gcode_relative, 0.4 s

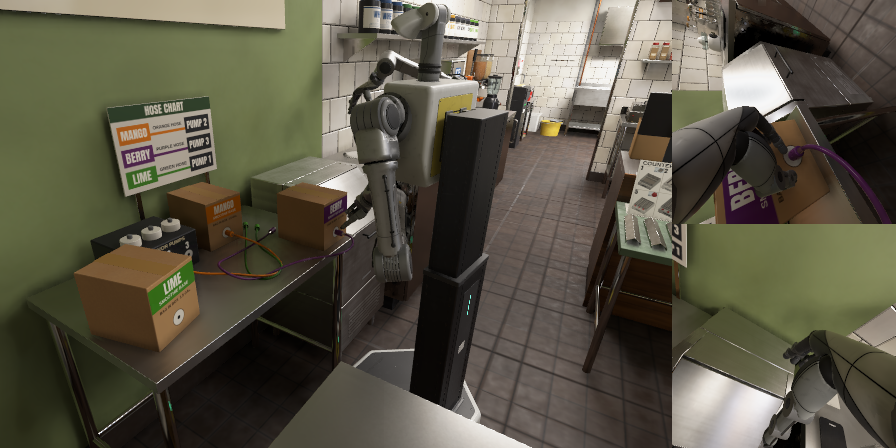R 569 -377 440, 0 0 -100, 100 0 0, 104, tips 9 -10 133, 25 112 135, 7 113 135, -11 113 131. L 320 29 93, 53 46 -72, -47 86 21, 16, tips 15 -28 134, 16 -73 135, 7 -47 71, -11 -46 64. Base. Camera -536 1101 709, 59 -70 -41, -76 -65 2

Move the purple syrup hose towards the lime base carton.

T2 G91 G1 X-17.0 Y62.3 Z5.5 A-2.8 B-7.6 C22.9 S16.8
T2 M100 (middle) 0.0 0.4 5.2
T2 M100 (ring) 0.0 2.2 4.3
